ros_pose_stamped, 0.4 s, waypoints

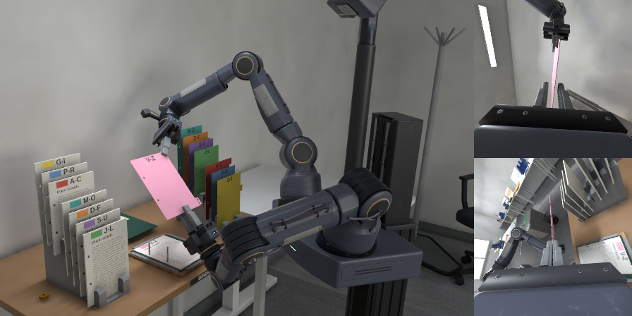R 501 -269 350, 24 83 -50, 44 -55 -71, 0. L 464 -113 210, 44 -56 70, 43 -55 -71, 18. Base. Camera 718 1175 746, -29 -92 -27, -95 29 4
right_pose: {position: {x: 0.5008, y: -0.2686, z: 0.3497}, orientation: {x: -0.853, y: -0.142, z: -0.217, w: 0.452}}
right_gripper: {position: 0.0000}
left_pose: {position: {x: 0.4644, y: -0.1126, z: 0.2096}, orientation: {x: -0.128, y: 0.364, z: -0.872, w: 0.301}}
left_gripper: {position: 0.0185}
base: {forward: 0.0000, left: 0.0000, turn_left: 0.000}

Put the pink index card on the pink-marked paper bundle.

right_pose: {position: {x: 0.5008, y: -0.2684, z: 0.3498}, orientation: {x: -0.853, y: -0.142, z: -0.217, w: 0.452}}
right_gripper: {position: 0.0003}
left_pose: {position: {x: 0.4647, y: -0.1132, z: 0.2097}, orientation: {x: -0.128, y: 0.364, z: -0.872, w: 0.301}}
left_gripper: {position: 0.0005}
